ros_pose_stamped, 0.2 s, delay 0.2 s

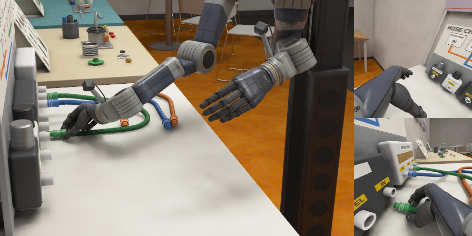R 618 -67 18, 71 -11 -69, -2 -99 14, 19, tips 15 26 124, 24 63 126, 7 57 126, -10 40 66, -21 39 59. L 310 314 207, 77 -33 -55, -47 -87 -13, 96, tips 15 12 123, 21 -106 124, 4 -106 125, -13 -107 122, -28 -104 102. Base. Camera 675 1472 609, -23 -91 -34, -97 24 0
right_pose: {position: {x: 0.6182, y: -0.0675, z: 0.0182}, orientation: {x: 0.920, y: 0.017, z: 0.385, w: 0.069}}
right_gripper: {position: 0.0195}
right_thumb: {thumb_x: 0.0147, thumb_y: 0.0258, thumb_z: 0.1244}
right_index: {index_x: 0.0235, index_y: 0.0630, index_z: 0.1255}
right_middle: {middle_x: 0.0066, middle_y: 0.0575, middle_z: 0.1260}
right_ring: {ring_x: -0.0101, ring_y: 0.0399, ring_z: 0.0656}
right_little: {little_x: -0.0211, little_y: 0.0394, little_z: 0.0586}
left_pose: {position: {x: 0.3098, y: 0.3142, z: 0.2066}, orientation: {x: 0.847, y: -0.245, z: 0.469, w: 0.058}}
left_gripper: {position: 0.0960}
left_thumb: {thumb_x: 0.0150, thumb_y: 0.0120, thumb_z: 0.1231}
left_index: {index_x: 0.0211, index_y: -0.1056, index_z: 0.1242}
left_middle: {middle_x: 0.0040, middle_y: -0.1062, middle_z: 0.1253}
left_ring: {ring_x: -0.0126, ring_y: -0.1069, ring_z: 0.1215}
left_little: {little_x: -0.0282, little_y: -0.1044, little_z: 0.1022}
base: {forward: 0.0000, left: 0.0000, turn_left: 0.000}

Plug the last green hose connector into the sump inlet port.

right_pose: {position: {x: 0.6190, y: -0.0671, z: 0.0148}, orientation: {x: 0.918, y: 0.017, z: 0.389, w: 0.068}}
right_gripper: {position: 0.0010}
right_thumb: {thumb_x: 0.0156, thumb_y: 0.0359, thumb_z: 0.1224}
right_index: {index_x: 0.0236, index_y: 0.0575, index_z: 0.1242}
right_middle: {middle_x: 0.0056, middle_y: 0.0526, middle_z: 0.1236}
right_ring: {ring_x: -0.0101, ring_y: 0.0409, ring_z: 0.0636}
right_little: {little_x: -0.0211, little_y: 0.0394, little_z: 0.0565}
left_pose: {position: {x: 0.3106, y: 0.3142, z: 0.2064}, orientation: {x: 0.847, y: -0.245, z: 0.468, w: 0.058}}
